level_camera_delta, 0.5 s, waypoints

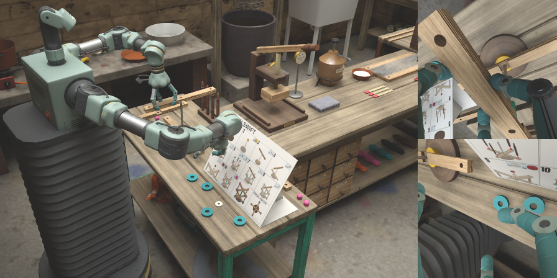R -3 1022 1429, -31 83 47, 5 51 -86, 102, tips 0 -85 146, 20 12 147, -60 34 147. L -213 941 1678, 7 99 -8, -52 11 85, 57, tips 0 13 145, 39 -29 147, -39 -29 147. Base. Camera 1959, 0 56 83, 100 1 0

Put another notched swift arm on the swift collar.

R500500500500500500499t500500500i500500500m500500500 L500512501500500499485t500490495i500506500m501507500
